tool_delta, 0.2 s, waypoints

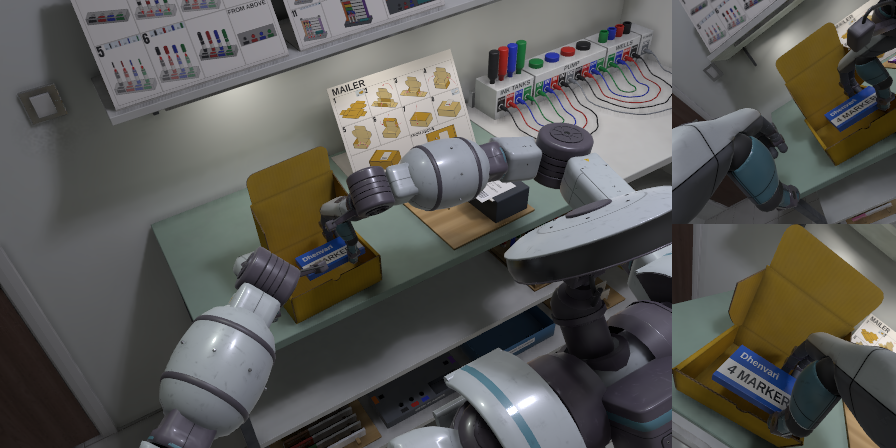R -90 951 1048, 0 100 1, -52 -1 85, 66, tips 21 14 153, 30 101 155, 6 101 154. L -246 884 829, -8 99 14, 50 16 -85, 59, tips 22 -18 153, 30 -98 155, 6 -98 155. Base. Camera 1879, -7 64 76, 99 11 0

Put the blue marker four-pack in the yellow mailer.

R507525505500500500485t501519498i500489499m500493499 L500500500500500500501t500501500i500500500m500500500 B500500500
